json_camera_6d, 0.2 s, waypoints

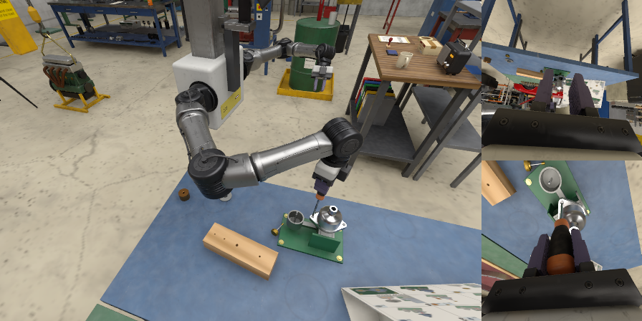R 244 70 655, 2 72 69, 65 -53 54, 29. L 400 -369 1145, -13 98 16, 97 16 -19, 26. Base. Camera 787, -2 -72 -69
{"right": {"position": [0.244, 0.070, 0.655], "rotation": [-0.756, -0.441, 0.484, 0.654, -0.531, 0.539], "gripper": 0.029}, "left": {"position": [0.400, -0.369, 1.145], "rotation": [0.212, -0.131, 0.968, 0.969, 0.160, -0.190], "gripper": 0.026}, "base": [0.000, 0.000, 0.000]}

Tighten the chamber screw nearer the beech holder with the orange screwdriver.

{"right": {"position": [0.244, 0.073, 0.658], "rotation": [-0.756, -0.441, 0.484, 0.654, -0.531, 0.539], "gripper": 0.000}, "left": {"position": [0.400, -0.369, 1.145], "rotation": [0.211, -0.129, 0.969, 0.969, 0.160, -0.190], "gripper": 0.026}, "base": [0.000, 0.000, 0.000]}
